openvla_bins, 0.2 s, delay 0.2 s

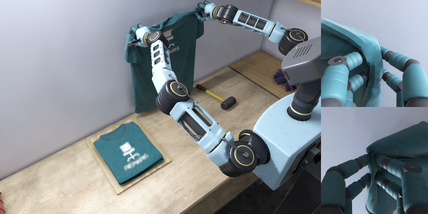R 206 -515 1305, -52 -38 76, 19 82 54, 0, tips 18 -10 129, 19 5 127, -19 6 128, -19 -10 130. L -123 -348 1159, -53 -38 76, -18 -83 -53, 0, tips 19 9 129, 19 -6 129, -19 -7 129, -19 9 130. Base. Camera 2049, -5 -71 -71

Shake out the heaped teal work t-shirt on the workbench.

128 128 128 128 128 128 0 128 128 128 128 128 128 128 128 128 128 128 128 128 128 128 128 128 128 0 128 128 128 128 128 128 128 128 128 128 128 128 128 128 128
